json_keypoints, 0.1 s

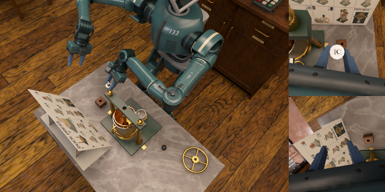R 511 -242 269, 49 -1 -87, -85 20 -49, 50. L 448 -53 206, 51 -13 -85, -24 -97 1, 33. Base. Camera 782 502 1178, -38 -34 -86, -72 70 4
{"right": {"points": [451.9, -240.8, 373.4, 541.2, -248.5, 286.1, 481.1, -234.6, 251.9]}, "left": {"points": [385.9, -37.2, 307.5, 441.3, -79.1, 206.1, 454.0, -27.3, 205.6]}, "base": [0.0, 0.0, 0.000]}

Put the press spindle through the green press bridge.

{"right": {"points": [451.7, -240.6, 373.5, 541.0, -248.4, 286.3, 481.0, -234.5, 252.1]}, "left": {"points": [373.2, -5.6, 346.5, 429.5, -44.3, 245.0, 440.6, 1.8, 244.7]}, "base": [-0.1, 0.0, 0.000]}
